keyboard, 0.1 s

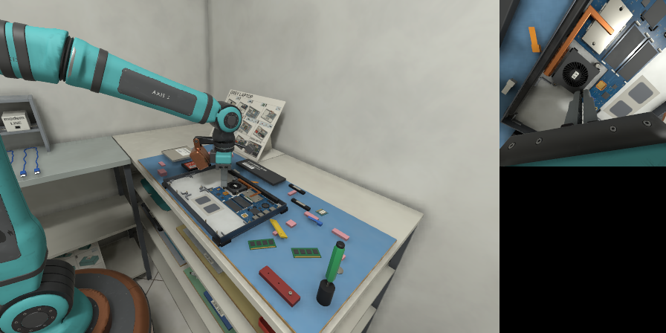R -67 385 669, 0 100 -1, 5 -1 -100, 5. Camera 431, 2 43 90, 100 -5 0

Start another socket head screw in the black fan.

> e12 x5
